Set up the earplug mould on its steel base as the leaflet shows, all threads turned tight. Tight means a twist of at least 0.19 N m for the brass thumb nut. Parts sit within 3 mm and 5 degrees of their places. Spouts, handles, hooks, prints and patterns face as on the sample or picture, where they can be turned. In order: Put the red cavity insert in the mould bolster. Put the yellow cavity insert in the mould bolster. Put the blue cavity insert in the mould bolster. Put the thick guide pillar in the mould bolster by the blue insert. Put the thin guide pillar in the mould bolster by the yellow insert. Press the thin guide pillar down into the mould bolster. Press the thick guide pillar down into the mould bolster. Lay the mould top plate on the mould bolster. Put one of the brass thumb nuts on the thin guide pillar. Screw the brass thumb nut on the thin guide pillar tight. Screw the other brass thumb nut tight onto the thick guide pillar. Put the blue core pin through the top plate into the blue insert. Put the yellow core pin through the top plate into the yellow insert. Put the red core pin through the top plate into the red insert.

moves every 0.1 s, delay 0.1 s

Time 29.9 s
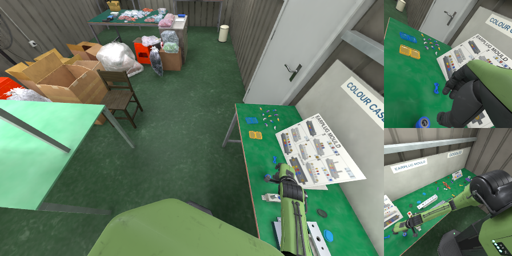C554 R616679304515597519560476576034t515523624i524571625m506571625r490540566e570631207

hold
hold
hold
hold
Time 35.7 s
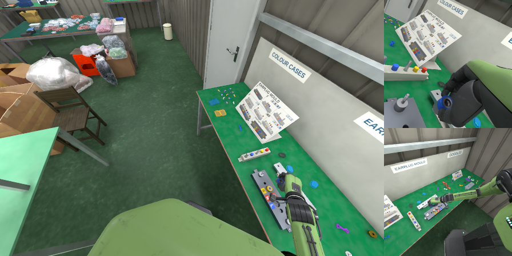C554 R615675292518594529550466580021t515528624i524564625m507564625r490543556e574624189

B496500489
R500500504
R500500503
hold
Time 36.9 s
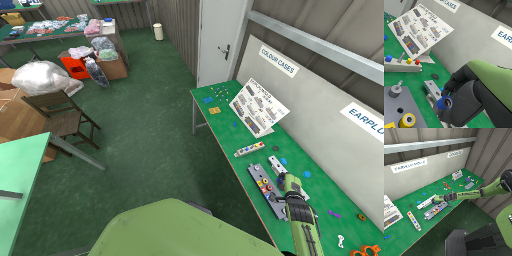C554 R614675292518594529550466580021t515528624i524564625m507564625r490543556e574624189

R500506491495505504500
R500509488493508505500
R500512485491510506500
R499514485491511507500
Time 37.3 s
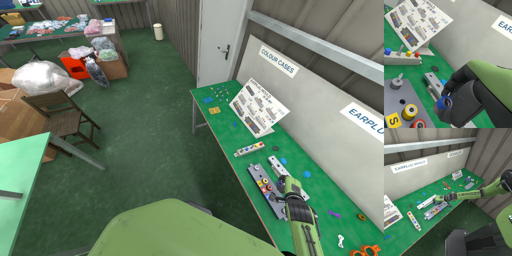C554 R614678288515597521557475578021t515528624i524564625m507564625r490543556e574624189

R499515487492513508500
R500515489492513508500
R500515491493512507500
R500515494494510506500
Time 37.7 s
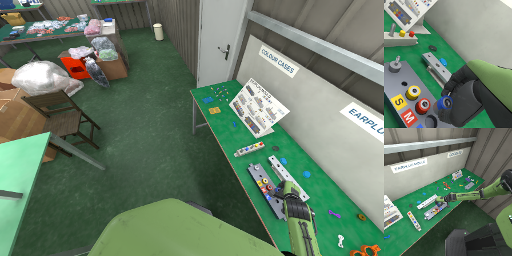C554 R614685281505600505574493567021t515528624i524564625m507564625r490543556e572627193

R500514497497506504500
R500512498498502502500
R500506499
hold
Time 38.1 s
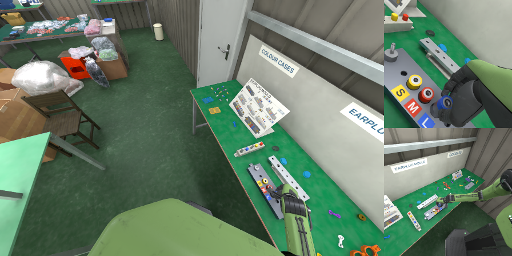C554 R614691279500600500579500561021t515528624i524564625m507564625r490543556e570628195

hold
R500500500
R500501501500499499500
R501503501500498499500
R501504501500497499500
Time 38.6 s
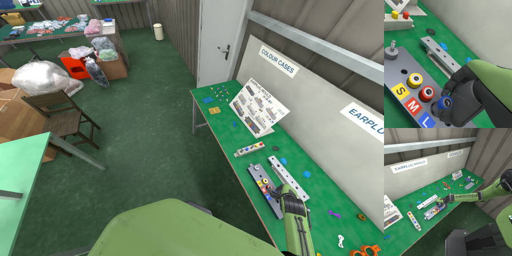C554 R614692279500600500579500562021t515528624i524564625m507564625r490543556e570628196

R500504500
R500504500
R500505500500499500500
R499505500
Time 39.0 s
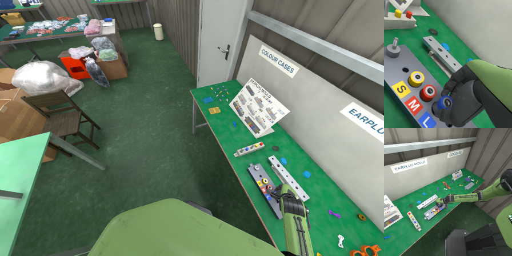C554 R614694280501600500577499564021t515528624i524564625m507564625r490543556e570628196

R499505500500499500500
R500505500
R500505500500499500500
R500505500
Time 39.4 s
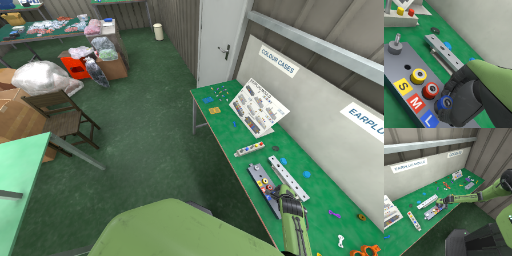C554 R614696280501600500576499565021t516528624i524564625m507564625r490543556e569629197

R500504500501499500500
R500503500
hold
R500501500
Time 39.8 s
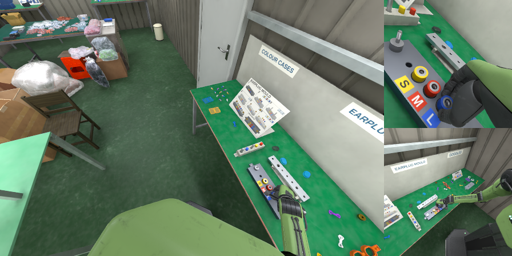C554 R614698280501600501575499566021t515528624i524564625m507564625r490543556e569629197

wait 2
Rt501509498i499496499m500496498
R500500500t500499500i500499500m500499500
Rt500498500i500502500m500501500
R500498500t500498500i500503500m500503500
R500493500500501500500t500497500i500504500m500504500
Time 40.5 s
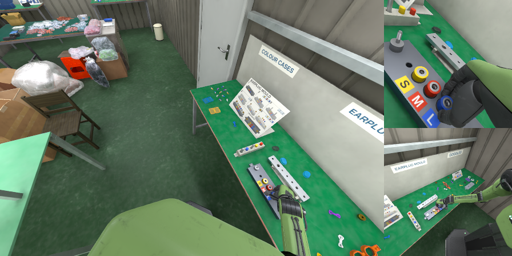C554 R614698280501600501576499566024t515526624i524565625m507565625r490543556e569629197

R500487500500500499500t500501500i499500500m499500500r500498510
R498483502502496497500t500508499i499495499m499496499r500498509
R496482504505492495500t501515497i499492498m500492498r500499504
R494482510507489494500t500501500i500499500m500499500r500500503
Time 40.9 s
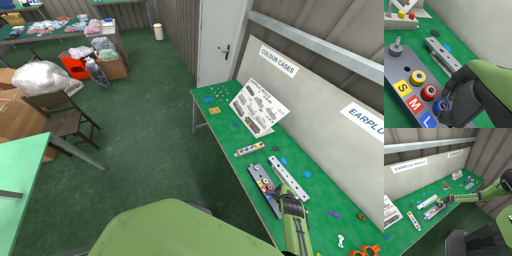C554 R614693280503600502574496567024t515527624i523565625m506566625r490541563e570628195

R491484514508486493500i501504501m500503501
R489486519510486492500t499493502
R487488522511487493500
R484489529510489493500
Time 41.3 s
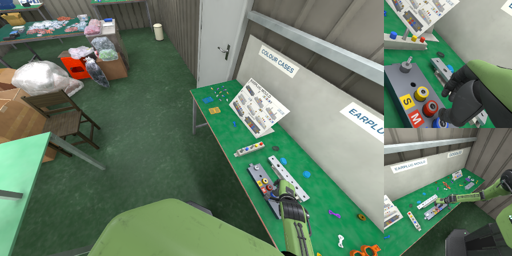C554 R611686286512598515559481578022t515529624i524565625m506565625r490541566e569627191

R481489535508491494500
R478489542505494497500
R476490547503497499500
R476491549501497500500
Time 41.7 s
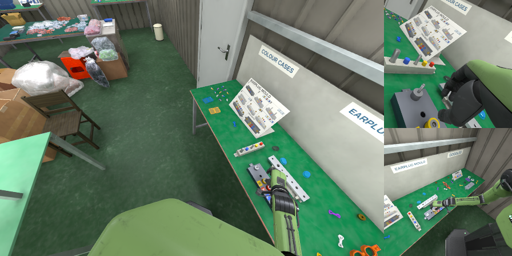C554 R603681301517594528547467582024t515528624i524566625m506566625r490541566e561632199

R476492549499496500500
R476493547496496502500
R478494546492496504500
R480496543488495506500
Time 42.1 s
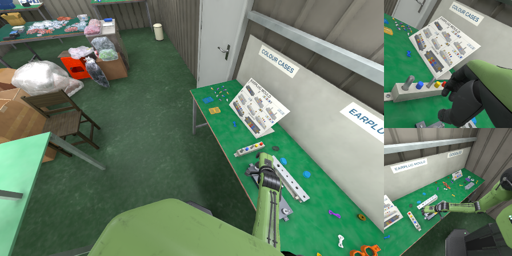C554 R593678322514595528542469585024t515528624i524566625m506566625r490541566e552636219

R482499540485494507500
R485503535485494507500
R487506529486494506500
R491509518491496504500
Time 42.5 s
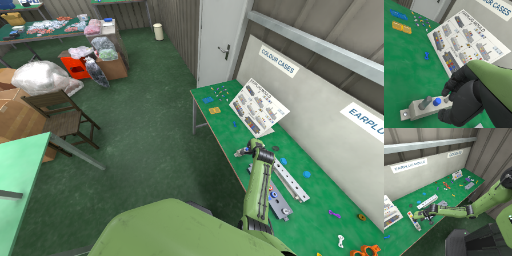C554 R585678338504600509537491593024t515528624i524566625m506566625r490541566e550634243

R495510508496498502500
R498507502
hold
R500500500
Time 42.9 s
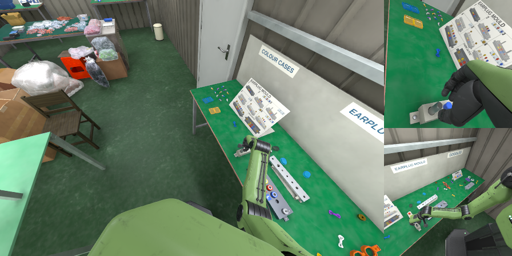C554 R583681343500600500533501594024t515528624i524566625m506566625r490541566e551631251

hold
hold
R500502501
R501506502
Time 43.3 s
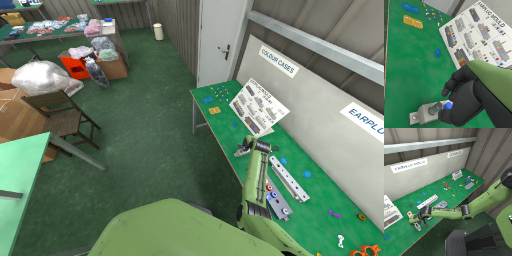C554 R583681343500600500533500594024t515528624i524566625m506566625r490541566e551631251

R501512503
R501517504
R501520503
R500519501t500505500i500496500m500496500
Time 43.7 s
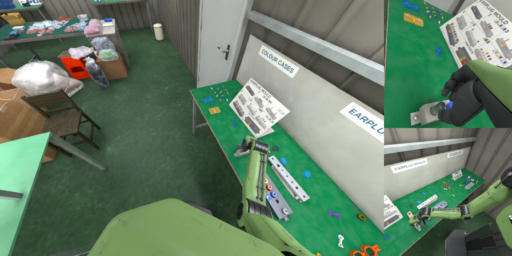C554 R583687345500600500533500594024t515528624i524566625m506566625r490541566e552630253

R500514500t500506500i500495500m500495500
R500508500i500495500
R500504500t500505500i500495500m500495500
Rt500504500i500495500m500495500
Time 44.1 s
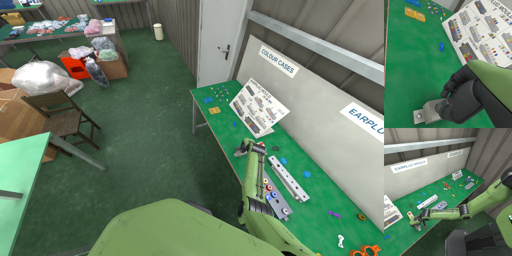C554 R583692345500600500533500594014t515533624i524562625m506561625r490541566e553629254

Rt500504499i499498499m500498499r500500499
Rt501508497i499498499m500498498r500500497
R500499500t501511496i499497498m500497497
R500494500t500508498i499497499m500497499r500500497
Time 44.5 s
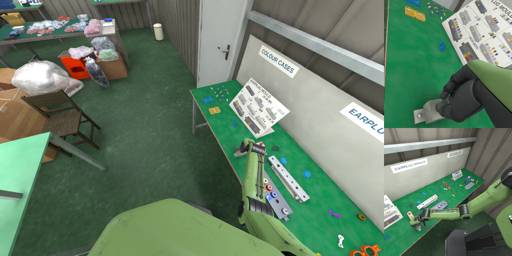C554 R583693345500600500533500594010t515535624i524559625m506559625r490541565e553629254

R500488500i499495499m500495499r500500497
R500482500501500500500r500500497
R500477499502500499500r500500497
R500476495505501498500t501509497r500500497
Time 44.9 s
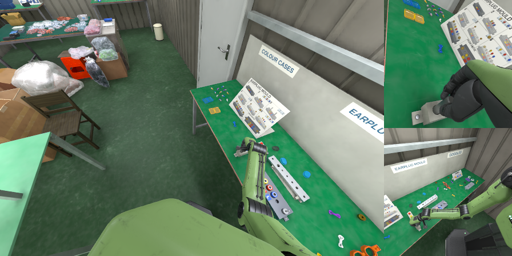C554 R583688345500600500533500594009t515535624i524559625m506559625r490541561e552630253

R502477488509502497500t501511496m500495497
R504479478512503495500t501512496i499495498r500501498
R506483470515504494500m500494497r500501498
R508488463515505494500
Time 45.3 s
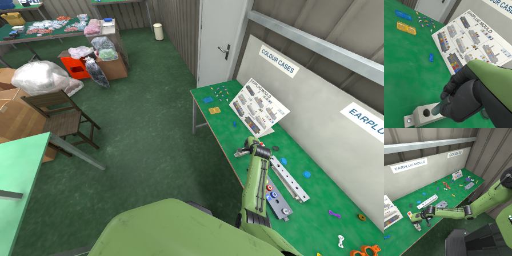C554 R584678340505599513536486592008t515536624i524559625m506559625r490541558e549634242

R509492460514504494500r500501499
R511494457509504496500
R513496454503504499500
R513498456500504500500
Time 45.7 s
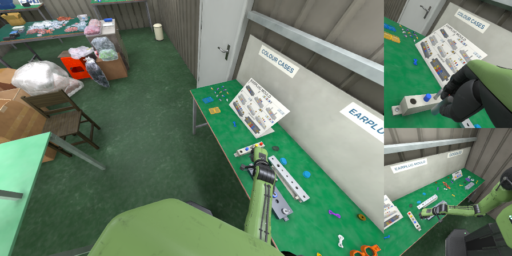C554 R589674324514594530540466585008t515536624i524559625m506559625r490542556e548637219

R511500461499503500500
R508500472499502500500
R505500484
R502500493
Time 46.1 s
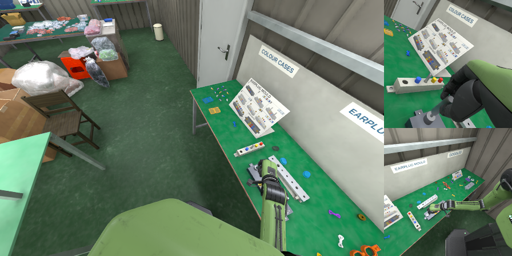C554 R593674308515594530543467584008t515536624i524559625m506559625r490542556e553634203

hold
hold
B501500499
B510500492
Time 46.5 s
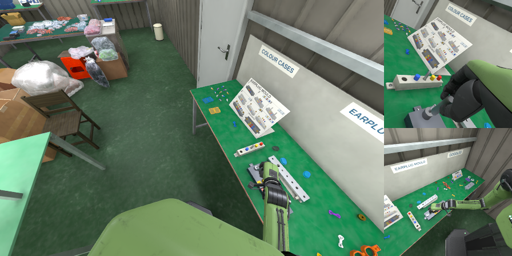C554 R594674306515594529544467584008t515536624i524559625m506559625r490542556e554634201

B524500480
R502501502t500511496r500501499 B537499469
B540499466
B532499473
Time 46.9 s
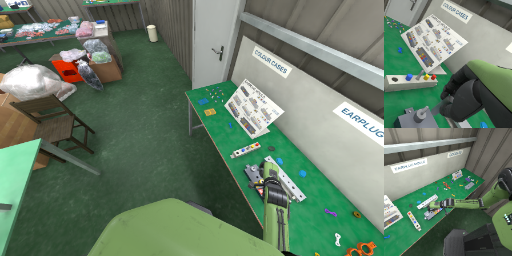C554 R594673306516594530544466584008t515536624i524559625m506559625r490543556e555634202

B517500486
R497497495
hold
hold
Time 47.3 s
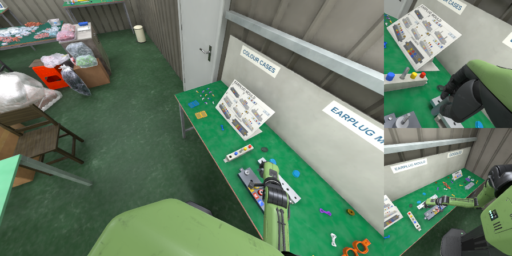C554 R593674305515594529544467584008t515536624i524559625m506559625r490543555e554634200

hold
hold
hold
hold
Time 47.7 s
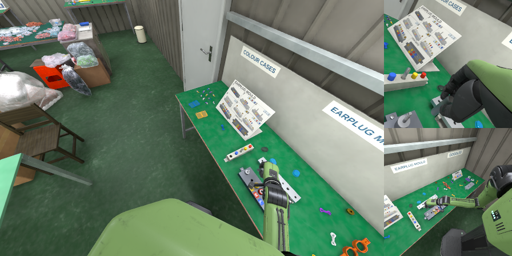C554 R594674305515594529544467584008t515536624i524559625m506559625r490543555e554634200

R500499493
R503500487500501500500
R507502477
R510503466499501501500
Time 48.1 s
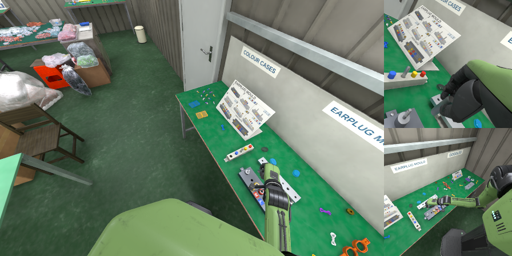C554 R595674302516594529544467583008t515536624i524559625m506559625r490543555e557632195

R511503457499500501500
R512503454498499501500
R512503460494502503500
R510502468491508506500
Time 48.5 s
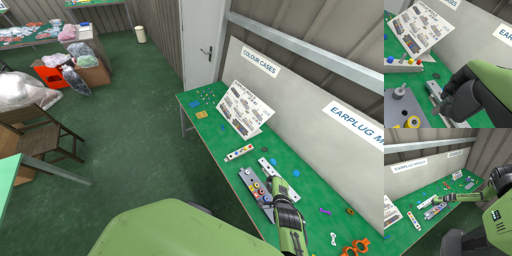C554 R599675286514595527544469584008t515536624i524559625m506559625r490543555e566624182

R508502475490512507500
R507503478490513506500
R506505481491514506500
R505508483492514506500
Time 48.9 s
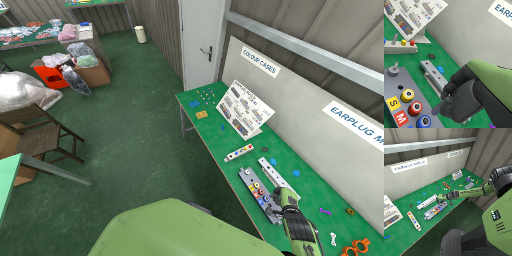C554 R603677273508599513559485580008t515536624i524559625m506559625r490543555e573617176

R505510487493514505500
R504511492495512505500
R502512496497507503500
R500512498
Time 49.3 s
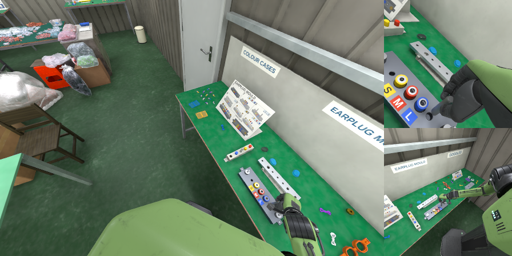C554 R605682267501600501575499566008t515536624i524559625m506559625r490543555e572619178

R500507499499500500500
hold
R500500500500500500500t499510497
hold
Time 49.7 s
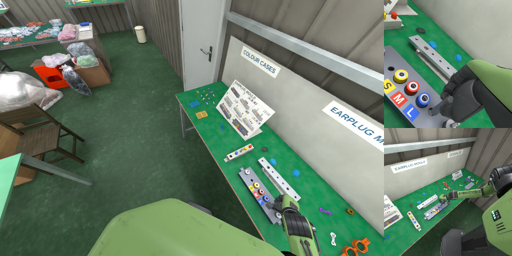C554 R605684266500600500575500566008t515536624i524559625m506559625r490543555e571620179

hold
R499500501501499500500
R500501501501497499500
R500502501501495498500
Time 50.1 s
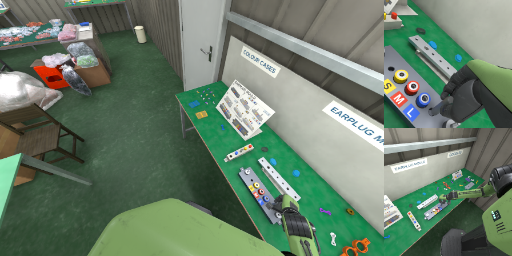C554 R605685266500600501575500566008t514536624i524558625m506559625r490543555e571620179

R500503500502495498500
R499503500502496499500
R499503500501497499500
R499504500
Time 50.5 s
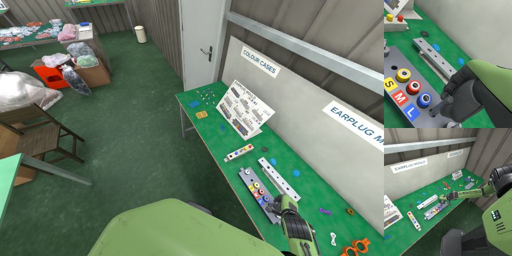C554 R605686267502600503571496571008t514536624i524558625m506559625r490543555e571619178

R500504500t501511497i500496499
R500504501
R500504501500499500500
R500503500
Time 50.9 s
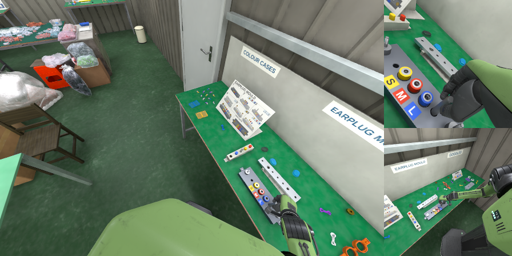C554 R605688267502600503569496572008t515536624i524558625m506559625r490543555e570620178

R500503499
hold
hold
R500500500
hold
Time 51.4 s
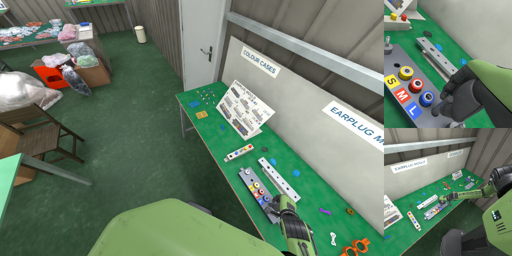C554 R605688267503600504569496572008t515536624i525558625m506559625r490543555e570620178

R500500500500500500500
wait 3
Rt500506498i499498499m500496498
Rt500501500i500499500m500499500
R501499500t500499500i500501500m500501500
R500498500500501500500t500497500i500503500m500503500
Rt500497500i500504500m500504500
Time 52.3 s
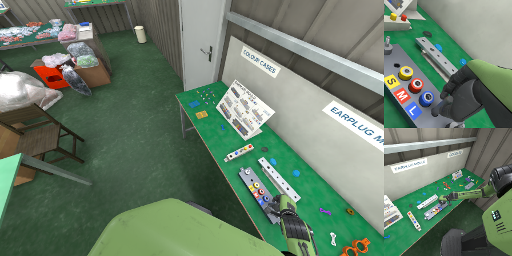C554 R605688267503600503569496572010t515535625i525559626m506560625r490543555e570620178

R500498500t500497500i500504500m500504500
R500496500500501500500t500497500m500502500r500499503
R500494500499502500500r500499505
R500490500499504501500i499501500r500499505
